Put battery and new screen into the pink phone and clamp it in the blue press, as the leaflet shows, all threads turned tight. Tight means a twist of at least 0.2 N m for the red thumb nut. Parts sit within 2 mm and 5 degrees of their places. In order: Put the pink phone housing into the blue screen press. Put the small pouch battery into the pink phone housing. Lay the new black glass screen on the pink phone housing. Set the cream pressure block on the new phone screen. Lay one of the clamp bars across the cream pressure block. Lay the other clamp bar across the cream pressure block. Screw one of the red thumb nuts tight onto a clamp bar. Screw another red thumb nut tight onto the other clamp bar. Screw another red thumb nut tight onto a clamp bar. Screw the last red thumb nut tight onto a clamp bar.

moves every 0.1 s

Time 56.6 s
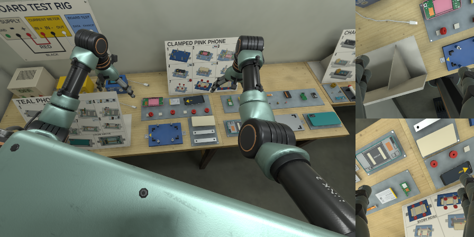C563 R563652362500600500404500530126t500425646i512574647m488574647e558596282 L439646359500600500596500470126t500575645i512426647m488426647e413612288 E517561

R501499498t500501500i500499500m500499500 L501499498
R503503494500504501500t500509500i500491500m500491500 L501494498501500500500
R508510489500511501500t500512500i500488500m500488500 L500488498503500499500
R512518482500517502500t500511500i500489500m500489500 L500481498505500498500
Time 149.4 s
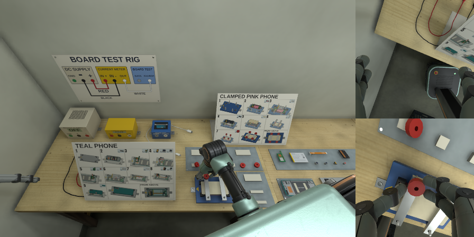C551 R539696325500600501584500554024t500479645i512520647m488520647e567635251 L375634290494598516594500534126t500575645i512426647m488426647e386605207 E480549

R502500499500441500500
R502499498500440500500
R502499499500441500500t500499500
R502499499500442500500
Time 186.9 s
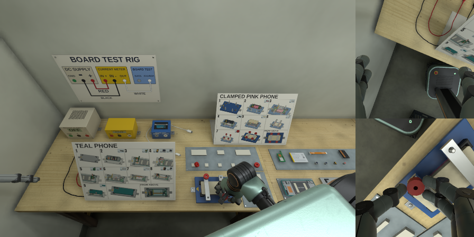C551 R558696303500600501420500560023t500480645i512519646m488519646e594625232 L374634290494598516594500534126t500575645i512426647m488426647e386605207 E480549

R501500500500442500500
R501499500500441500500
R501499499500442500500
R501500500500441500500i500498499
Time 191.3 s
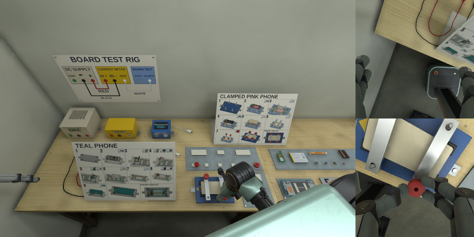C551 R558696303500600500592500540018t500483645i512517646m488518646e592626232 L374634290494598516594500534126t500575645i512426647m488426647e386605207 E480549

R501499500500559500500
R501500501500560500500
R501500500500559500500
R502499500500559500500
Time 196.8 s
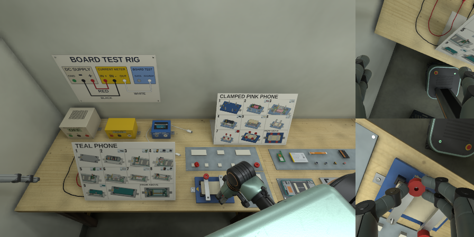C551 R558696303500600500411500454018t500483645i512518646m488517646e593626232 L374634290494598516594500534126t500575645i512426647m488426647e386605207 E480549

R501499498500560500500
R500499498500559500500
R500499499500559500500
R500499499500560500500
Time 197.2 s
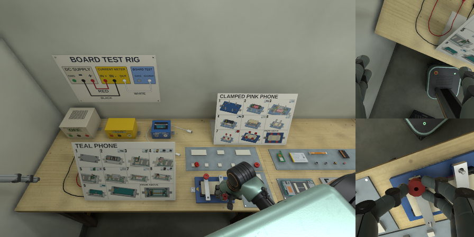C551 R558696303500600500407500537018t500483645i512518646m488517646e593625232 L374634290494598516594500534126t500575645i512426647m488426647e386605207 E480549

R500499499500559500500
R500499499501560500500
R500499499501560500500
R499499499500558500500
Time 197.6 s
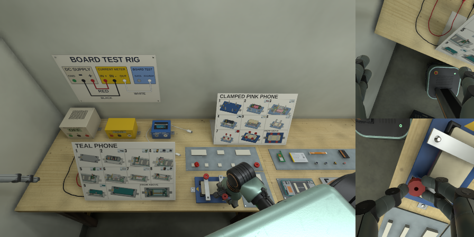C551 R558697302500600500466500594018t500483645i512518646m488517646e593625232 L374634290494598516594500534126t500575645i512426647m488426647e386605207 E480549

R499500500500560501500
R500500500500560501500
R500499500500559500500
R500499500500560500500
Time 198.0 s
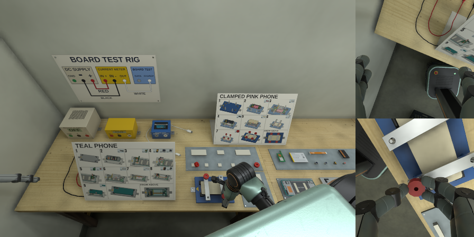C551 R558697302500600500549500587018t500483645i512517646m488517646e592626232 L374634290494598516594500534126t500575645i512426647m488426647e386605207 E480549

R500499501500559500500
R500499501500559500500
R500499501500559500500
R501499501500559500500
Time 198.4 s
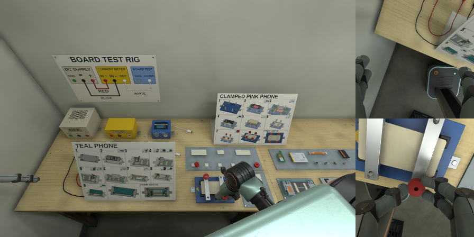C551 R557697303500600500598500521018t500483645i512517646m488517646e592626232 L374634290494598516594500534126t500575645i512426647m488426647e386605207 E480549

R501500501500559500500
R501500501500559500500
R501499500500560500500
R502499500500547500500t500506498i500496499m500496499
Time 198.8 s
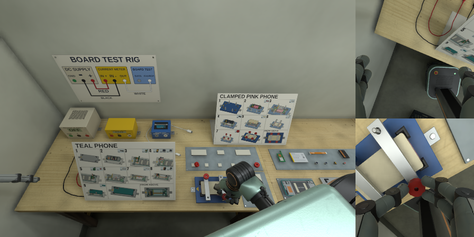C551 R557697303500600500580501441018t500483645i512518646m488518646e592626233 L374634290494598516594500534126t500575645i512426647m488426647e386605207 E480549

R501499500500524500500t500499500i500499500m500499500
Rt500498500i500501500m500501500
Rt500498500i500502500m500501500
hold
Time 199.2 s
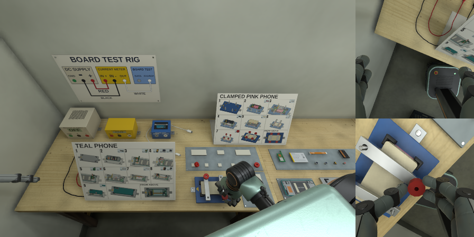C551 R557697303500600500566501425022t500481645i512520646m488520647e592626233 L374634290494598516594500534126t500575645i512426647m488426647e386605207 E480549

R501500499
R501500499500487500500
R501500498500465500500m500500499
R500499498500448500500
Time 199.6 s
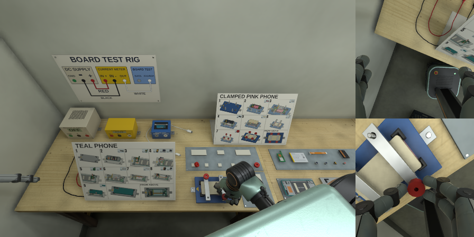C551 R558697303500600500586500449023t500480645i512520646m488520646e592626232 L374634290494598516594500534126t500575645i512426647m488426647e386605207 E480549

R500499498500442500500i500499500
R501499498500440500500
R501500498500440500500
R501500498501441500500
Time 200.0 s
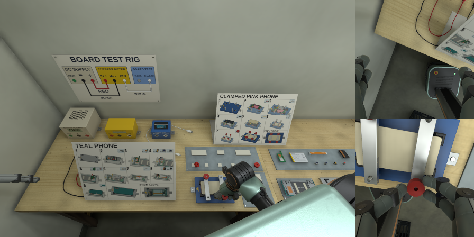C551 R557697303500600500595500532023t500480645i512519646m488520646e592626232 L374634290494598516594500534126t500575645i512426647m488426647e386605207 E480549

R501500498500441500500
R501499499500441500500
R501499499500441500500
R502500499500440501500
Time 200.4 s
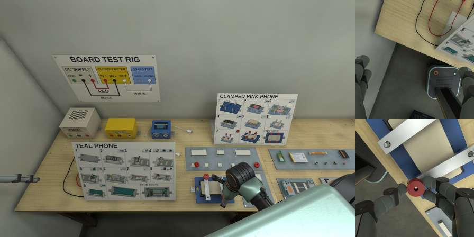C551 R558697302500600500539500592023t500480645i512519646m488520646e592626232 L374634290494598516594500534126t500575645i512426647m488426647e386605207 E480549

R502500499500441501500
R502499500500441500500
R502499500500441500500
R502499500500440500500
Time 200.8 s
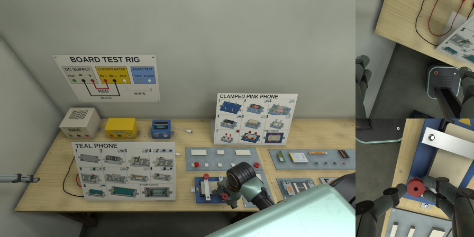C551 R558697302500600500456500590023t500480645i512519646m488520646e593626232 L374634290494598516594500534126t500575645i512426647m488426647e386605207 E480549

R502500500501441500500
R501500500501441500500
R501499500500441500500
R501499500500441500500
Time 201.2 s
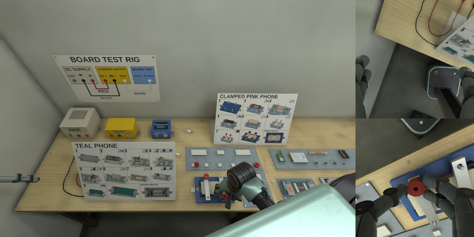C551 R558697303500600500404500526023t500480645i512519646m488520646e593625232 L374634290494598516594500534126t500575645i512426647m488426647e386605207 E480549

R501500501500441500500
R501500500500441500500
R500499500500441500500
R500499500500441500500
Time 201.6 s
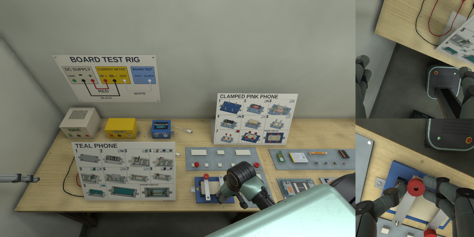C551 R558697303500600500416500446023t500480645i512520646m488520646e593626233 L374634290494598516594500534126t500575645i512426647m488426647e386605207 E480549

R500499500500440500500
R500500500500441500500
R500500500501441500500
R500499500501440500500
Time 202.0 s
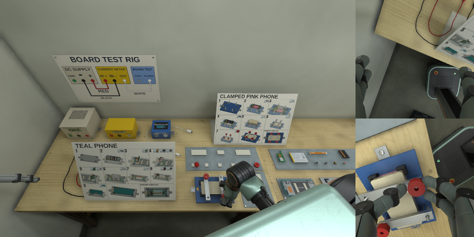C551 R558697303500600500485500401023t500480645i512520646m488520646e593626233 L374634290494598516594500534126t500575645i512426647m488426647e386605207 E480549

R500499499500447500500t500504500i500500501m500497501
R500499499500469500500i500500501m500502501
R501500499500489500500t500504500
R501500499t500502499i500496499m500498499
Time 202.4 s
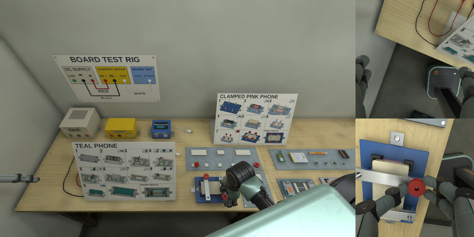C551 R558697303500600500523500403021t500482646i512520647m488521647e592626232 L374634290494598516594500534126t500575645i512426647m488426647e386605207 E480549

Rt500507497i500493497m500494498
Ri500493497m500493498
Ri500495498m500495499
Rt500507497i500495498
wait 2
R501499499500523500500t500509497i500493498m500494498
R501499499500547500500t500514494i500489496m500489496
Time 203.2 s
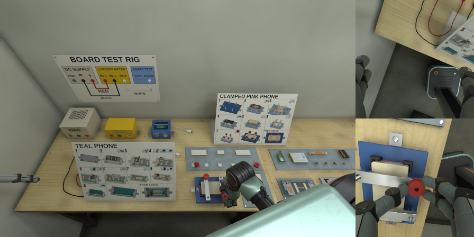C551 R558697303500600500512500401018t500483645i512518646m488519646e592626232 L374634290494598516594500534126t500575645i512426647m488426647e386605207 E480549

R501499499500558500500t500515494
R501499499500559500500t500518492i500487495m500487495
R501499499500559500500t500520491i500485495m500485495
R501499498500559500500t500522490i500483494m500483494
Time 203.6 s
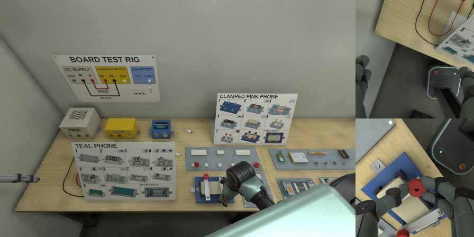C551 R558697303500600500434500425017t500484644i512517646m488518646e593626233 L374634290494598516594500534126t500575645i512426647m488426647e385605207 E480549

R501499498500559500500
R500499499500559500500
R500499499501559500500
R500499499501559500500t500519491i500486495m500486495
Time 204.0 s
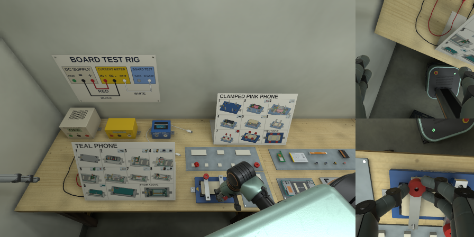C551 R558697303500600500400500500016t500484645i512517646m488518646e593626232 L374634290494598516594500534126t500575645i512426647m488426647e386605207 E480549

R500499499500559500500t500522490i500483494m500484494
R500499499500558500500
R500499500500559500500t500522489
R500499500500560500500
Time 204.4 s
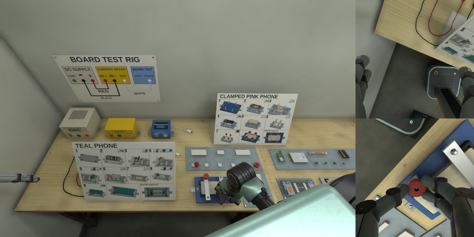C551 R558697302500600500434500575016t500484645i512517646m488518646e593626232 L374634290494598516594500534126t500575645i512426647m488426647e386605207 E480549

R500499500500559500500
R500499500501558500500
R500499500501560500500
R500499501500559500500
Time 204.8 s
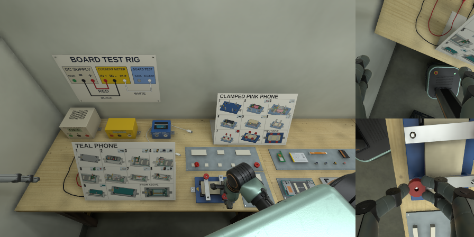C551 R558697302500600501512499599016t500484645i512517646m488518646e592626231 L374634290494598516594500534126t500575645i512426647m488426647e386605207 E480549

R500499501500559500500
R501499501500560500500
R501499501500560500500
R501499501500559500500
